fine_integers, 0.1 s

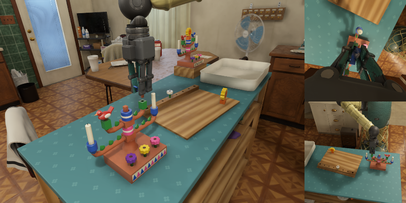R 844 -55 225, 0 0 -100, -99 14 0, 19. Camera 503 370 436, 52 -73 -44, -83 -56 -5
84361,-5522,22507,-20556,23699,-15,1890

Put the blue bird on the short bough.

84387,-5556,22226,-20609,23653,-13,1439
